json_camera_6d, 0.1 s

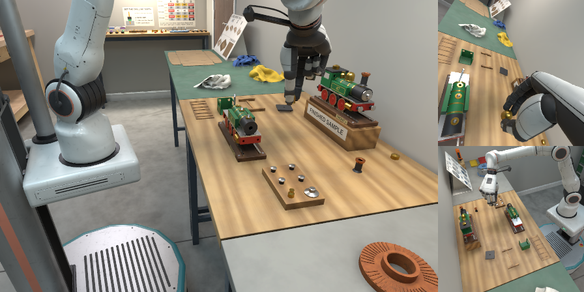R 195 -139 751, 2 87 48, 38 -45 81, 17, tips 22 44 177, 33 83 178, 9 82 178, -14 61 80, -31 60 72. Base. Camera 1260, 1 -88 -48
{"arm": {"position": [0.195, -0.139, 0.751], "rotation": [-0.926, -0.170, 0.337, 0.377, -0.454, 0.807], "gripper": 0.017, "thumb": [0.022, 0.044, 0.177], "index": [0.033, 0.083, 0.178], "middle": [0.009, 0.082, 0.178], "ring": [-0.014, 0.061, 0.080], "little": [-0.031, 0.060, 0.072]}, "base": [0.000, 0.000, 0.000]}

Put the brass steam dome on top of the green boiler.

{"arm": {"position": [0.161, -0.144, 0.762], "rotation": [-0.976, -0.116, 0.186, 0.219, -0.474, 0.853], "gripper": 0.002, "thumb": [0.022, 0.056, 0.174], "index": [0.032, 0.078, 0.176], "middle": [0.009, 0.076, 0.176], "ring": [-0.014, 0.061, 0.079], "little": [-0.030, 0.059, 0.072]}, "base": [0.000, 0.000, 0.000]}
